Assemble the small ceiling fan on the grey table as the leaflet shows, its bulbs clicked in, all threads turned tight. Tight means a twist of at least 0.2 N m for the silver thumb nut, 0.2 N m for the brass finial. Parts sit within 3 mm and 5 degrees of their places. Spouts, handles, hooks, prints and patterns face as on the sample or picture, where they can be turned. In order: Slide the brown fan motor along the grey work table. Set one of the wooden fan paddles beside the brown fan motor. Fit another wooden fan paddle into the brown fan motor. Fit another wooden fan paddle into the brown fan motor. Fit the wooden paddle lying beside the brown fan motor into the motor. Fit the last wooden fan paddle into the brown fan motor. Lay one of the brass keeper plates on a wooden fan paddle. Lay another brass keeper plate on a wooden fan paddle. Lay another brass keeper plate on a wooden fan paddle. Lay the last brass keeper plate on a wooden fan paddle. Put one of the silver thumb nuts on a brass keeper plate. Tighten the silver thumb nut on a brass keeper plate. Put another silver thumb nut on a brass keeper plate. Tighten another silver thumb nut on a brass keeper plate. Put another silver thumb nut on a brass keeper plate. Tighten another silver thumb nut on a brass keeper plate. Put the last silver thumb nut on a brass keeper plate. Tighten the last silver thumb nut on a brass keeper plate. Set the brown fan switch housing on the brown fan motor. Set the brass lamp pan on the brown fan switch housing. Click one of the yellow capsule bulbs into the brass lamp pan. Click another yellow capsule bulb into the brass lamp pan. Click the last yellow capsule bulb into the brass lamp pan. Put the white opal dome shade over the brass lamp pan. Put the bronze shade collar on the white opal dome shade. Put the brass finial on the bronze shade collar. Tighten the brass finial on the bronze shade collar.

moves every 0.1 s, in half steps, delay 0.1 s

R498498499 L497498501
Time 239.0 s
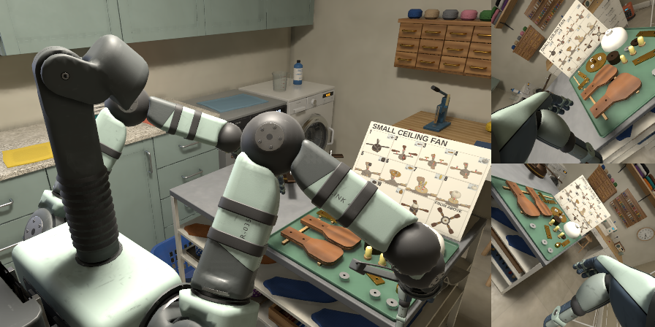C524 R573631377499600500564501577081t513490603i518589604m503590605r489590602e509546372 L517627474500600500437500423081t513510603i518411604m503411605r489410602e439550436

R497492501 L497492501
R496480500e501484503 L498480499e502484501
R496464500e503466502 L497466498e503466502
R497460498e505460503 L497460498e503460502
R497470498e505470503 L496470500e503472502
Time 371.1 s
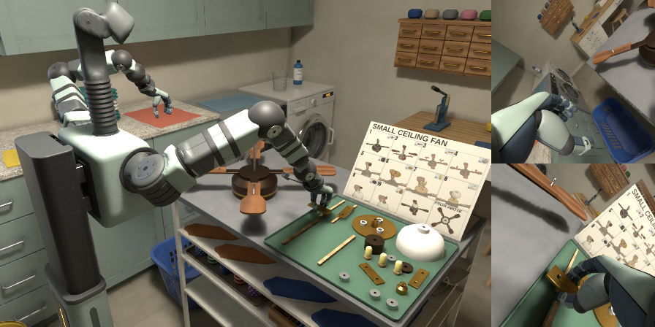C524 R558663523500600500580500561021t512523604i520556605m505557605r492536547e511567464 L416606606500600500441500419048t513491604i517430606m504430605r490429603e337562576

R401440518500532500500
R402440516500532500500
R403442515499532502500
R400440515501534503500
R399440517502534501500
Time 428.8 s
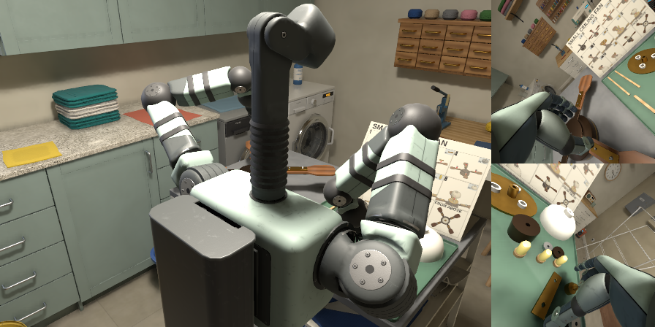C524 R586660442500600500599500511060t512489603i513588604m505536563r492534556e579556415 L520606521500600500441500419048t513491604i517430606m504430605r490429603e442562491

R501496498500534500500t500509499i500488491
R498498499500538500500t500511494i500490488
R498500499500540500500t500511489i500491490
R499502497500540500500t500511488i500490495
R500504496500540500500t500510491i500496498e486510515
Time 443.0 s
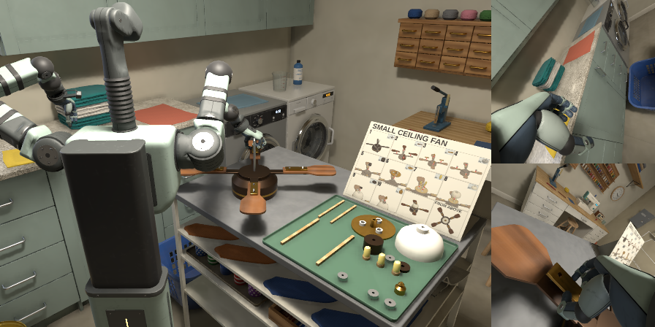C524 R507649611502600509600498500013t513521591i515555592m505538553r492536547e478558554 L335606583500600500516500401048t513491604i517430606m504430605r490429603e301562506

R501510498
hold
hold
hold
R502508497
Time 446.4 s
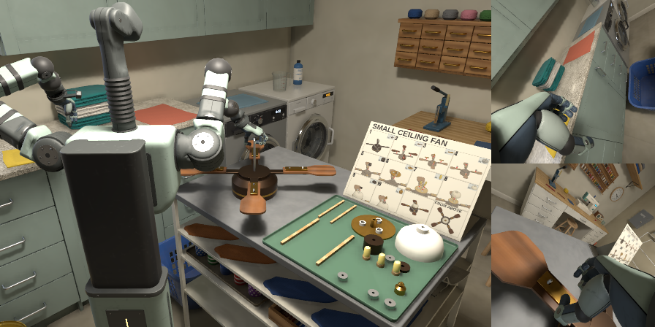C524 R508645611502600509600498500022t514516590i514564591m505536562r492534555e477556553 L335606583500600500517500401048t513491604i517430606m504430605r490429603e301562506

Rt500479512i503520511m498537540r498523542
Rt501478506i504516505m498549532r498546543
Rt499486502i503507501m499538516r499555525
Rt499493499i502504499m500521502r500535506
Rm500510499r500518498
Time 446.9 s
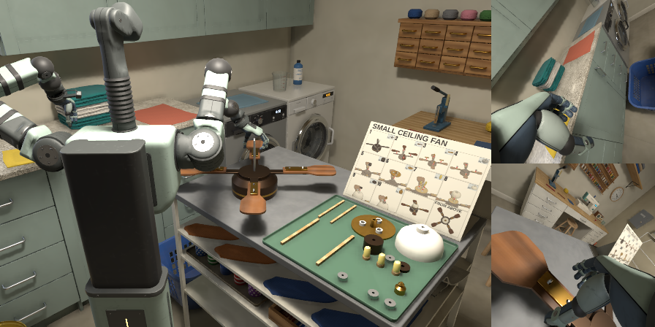C524 R508645611502600509600498500079t514492604i517587605m503579606r490571604e477556553 L335606583500600500517500401048t513491604i517430606m504430605r490429603e301562506

Rr500507499
R499488497t500502501i500499500m500501500r500502499
R499466497r500499500
R501450498
R502444497
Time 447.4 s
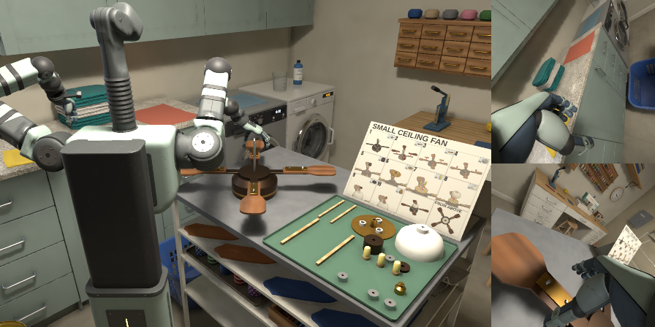C524 R507642611502600509600498500081t513491604i518584606m503588605r490588602e477554552 L335606583500600500517500401048t513491604i517430606m504430605r490429603e301562506

R502458497
R501480498
R501494498
hold
hold
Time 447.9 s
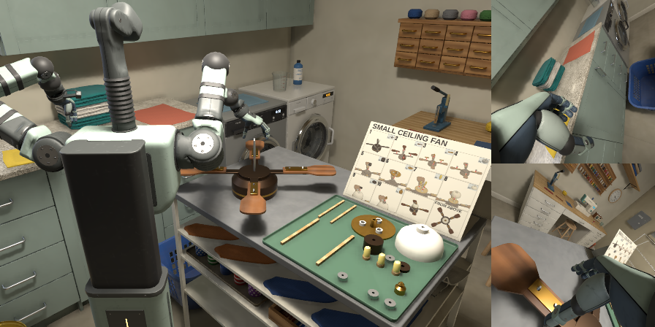C524 R507633611502600509600498500081t513492604i518583606m503587605r490587602e476551549 L335606583500600500517500401048t513491604i517430606m504430605r490429603e301562506

B499500498
B498502490
B496504478
B494507466
B492509456
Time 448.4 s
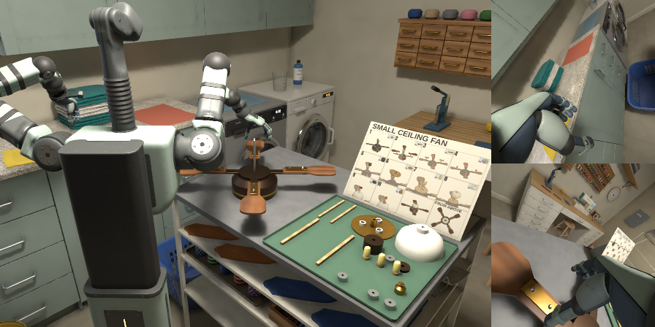C524 R511633607502600509600498497081t513492604i518583606m503587605r490587602e477551546 L337606584500600500514500401048t513491604i517430606m504430605r490429603e302562508

B491511446
B490512438
B489513431
B487514425
B487515422
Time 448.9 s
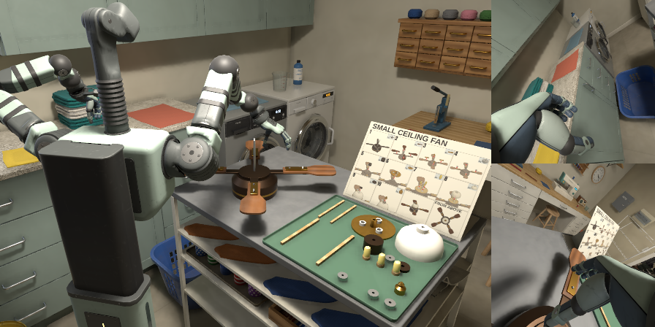C524 R529633581504600508597498476081t513492604i518583606m503587605r490587602e484551528 L355606594500600500493500400048t513491604i517430606m504430605r490429603e305562527

B486516420
B486516419
B487516421
B488515425
B488514428
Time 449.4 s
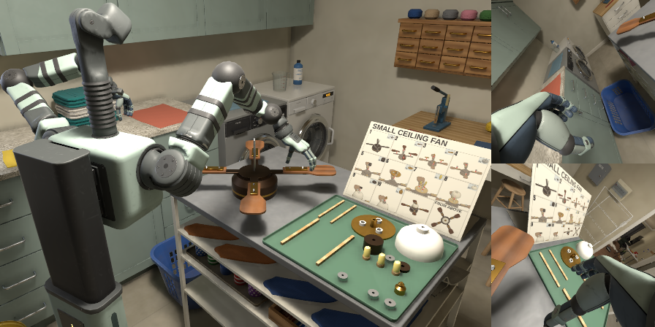C524 R546633538506600507586498450081t513492604i518583606m503587605r490587602e488551500 L382606600500600500465500406048t513491604i517430606m504430605r490429603e315562550

B489513435
B490511444
B492509453
B494507463
B496505475
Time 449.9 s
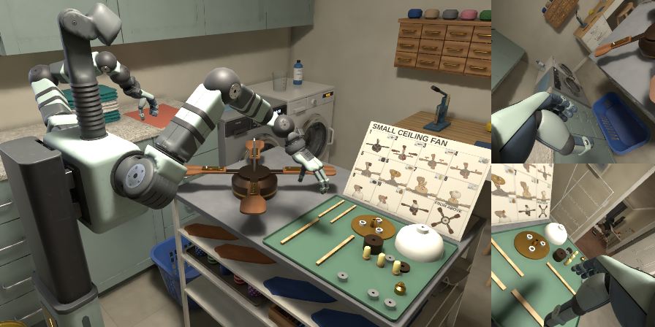C524 R550633502508600505573498431081t513492604i518583606m503587605r490587602e485551478 L405606600500600500445500417048t513491604i517430606m504430605r490429603e328562566

B497503486
hold
hold
hold
hold
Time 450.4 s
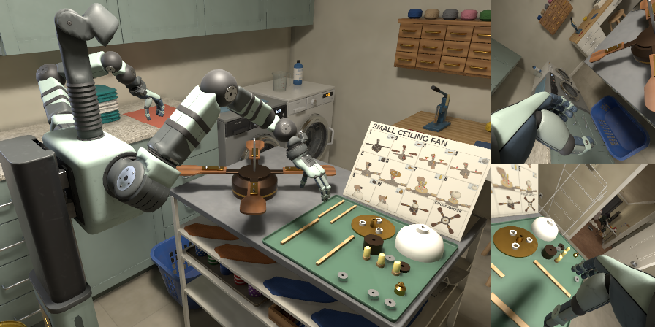C524 R550633495508600505569498428081t513492604i518583606m503587605r490587602e483551474 L409606599500600500441500420048t513491604i517430606m504430605r490429603e331562569

R506510471499492502500t500503501i500503499m500498500r500499500
R514524440499484502500t500507500i500500499m500495500r500495500
R521534414498478503500t500510500i500496499m500492500r500492500
R526538403498474503500t499511500i500493499m500490500r500490500
R527542397496472502500t499510500m500489500r500489500
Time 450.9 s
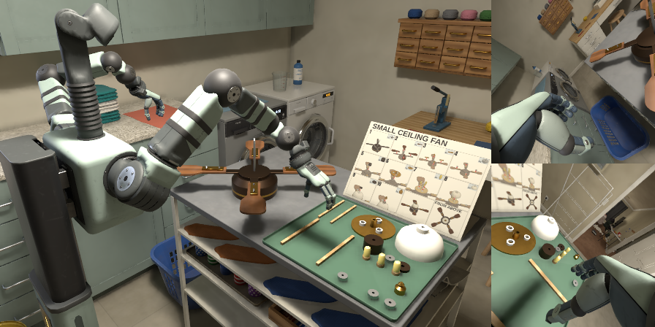C524 R552637485506600504576498435071t513498605i517581607m503582605r490583602e487549466 L409606599500600500441500420048t513491604i517430606m504430605r490429603e331562569

R526544398496472502500t499511500i500494499m500489500r500489500
R525542400498474503500t500511500i500493500m500488500r500489500
R525542400498474503500t500504500i500491500m500495500r500494500
R524544402496472502500t500503500i500495500m500495500r500495500
R522548410495472504500t500503500i500495500m500497500r500496500
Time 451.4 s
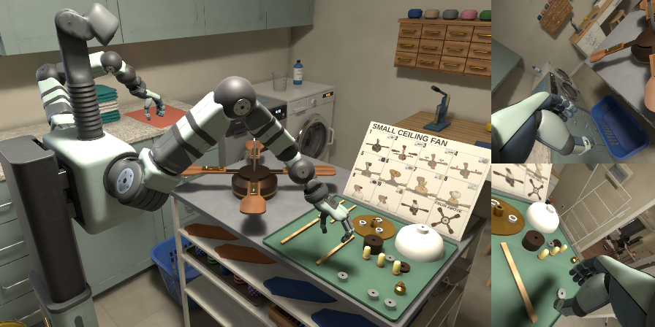C524 R560649459502600503590499456043t512513605i517569606m503566605r490567602e495550446 L409606599500600500441500420048t513491604i517430606m504430605r490429603e331562569

R515550439496476502500t500499500i500499500m500499500
R508546469497482501500t501505499i500495499m500498499
R501528491t500501500i500498500m500499500
Rt500505500i500497500m500498500
R497498501t501513497i500493499m500496499
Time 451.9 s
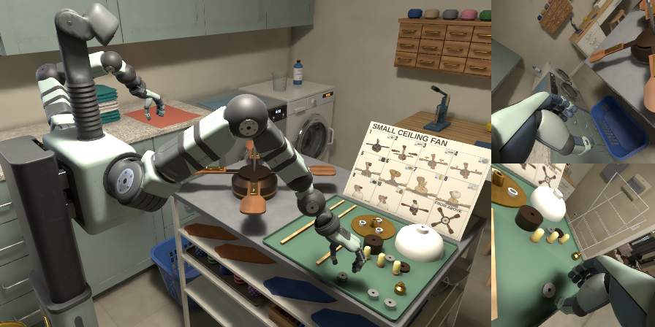C524 R564661445500600500596500473035t513516604i517563605m503564605r490563602e500556435 L410606599500600500441500420048t513491604i517430606m504430605r490429603e331562569

Rt500499500i501500500m501500500
Ri500502500m500501500
hold
hold
R499498502t500499500
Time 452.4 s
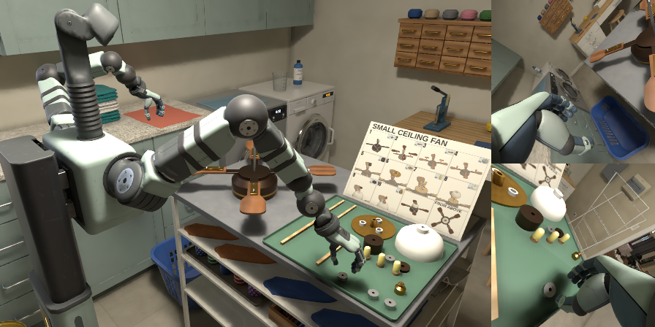C524 R563661445500600500596500473034t513516604i518563605m503563605r490563602e500556435 L409606599500600500441500420048t513491604i517430606m504430605r490429603e331562569

hold
hold
hold
R501518503
R501536506
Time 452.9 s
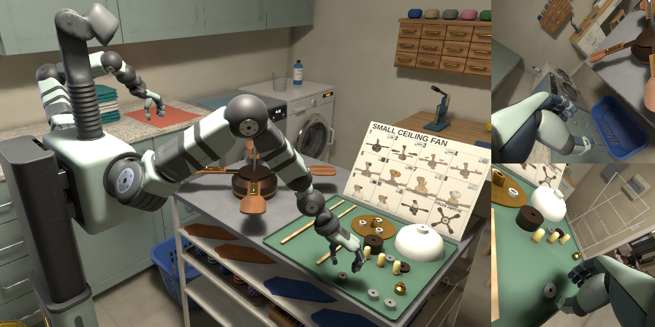C524 R564661446500600500596500473035t512515604i517563605m503563605r490563602e500556436 L409606599500600500441500420048t513491604i517430606m504430605r490429603e331562569

R502544508
R501542506
R501536503
R498526499
R498512499
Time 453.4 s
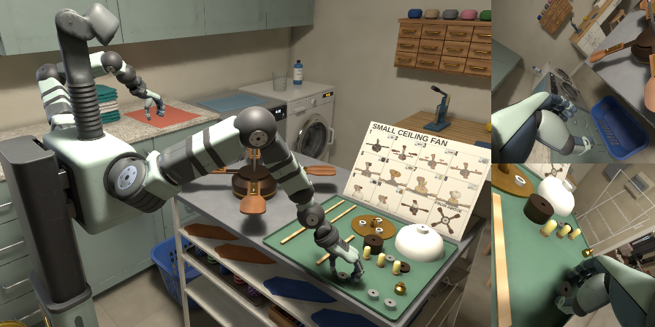C524 R564671448500600500596500473035t512515604i517563605m503563605r490563602e505564439 L410606599500600500441500420048t513491604i517430606m504430605r490429603e331562569

R498504499500498500500
R497498501
Rt500502500i500499500m500499500r500498500
R498498499t500505500i500496500m500496500r500495500
Rr500495500
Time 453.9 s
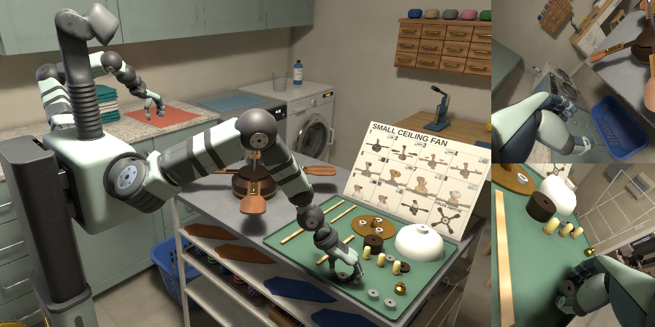C524 R564672448500600500596500474034t513516604i517563605m503563605r490562602e505565439 L409606599500600500441500420048t513491604i517430606m504430605r490429603e331562569

Rt500504500i500496500m500496500r500494500
Rt500504500i500496500m500496500r500494500
Rt500504500i500496500m500496500r500494500
Rt500504500i500496500m500496500r500494500
Rt500499500i500496500m500496500r500494500
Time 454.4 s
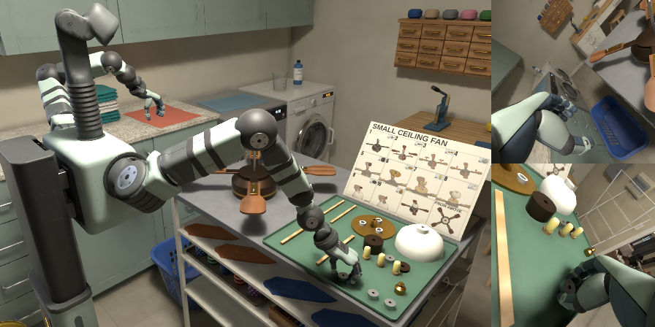C524 R564673448500600500596500474023t513522605i517557605m503557605r490553602e505565439 L409606599500600500441500420048t513491604i517430606m504430605r490429603e331562569

Rt500503499i500499500m500500499r500499500
Rt501509498i500497499m500499499
Rt501515496i500495498m500499499
Rt501515496i500493498m500497499
Ri500492498m500495499
